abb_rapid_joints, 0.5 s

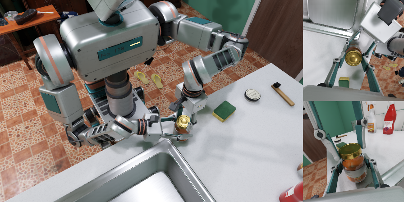R joints 31 6 -29 120 -152 78 -41, 540 83 53, 37 89 -27, 92 -39 0, 69. L joints 104 19 -74 93 -134 136 114, 535 72 114, 0 0 -100, -100 1 0, 59. Torso joints 222. Camera 841 -278 807, -52 33 -79, 52 85 1
T_ROB_R: MoveAbsJ [30.6,5.6,-28.6,120.1,-152.4,78.1,-41.0], vmax, fine, tool0;
T_ROB_R: g_MoveTo 68.6;
T_ROB_L: MoveAbsJ [103.7,18.5,-74.3,92.8,-134.2,136.4,114.4], vmax, fine, tool0;
T_ROB_L: g_MoveTo 59.3;
Set_torso [222.4];

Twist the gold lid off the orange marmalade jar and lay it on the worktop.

T_ROB_R: MoveAbsJ [30.6,5.6,-28.6,120.3,-152.5,78.2,-40.9], vmax, fine, tool0;
T_ROB_R: g_MoveTo 58.8;
T_ROB_L: MoveAbsJ [103.5,17.7,-71.4,91.9,-138.7,141.9,149.4], vmax, fine, tool0;
T_ROB_L: g_MoveTo 49.7;
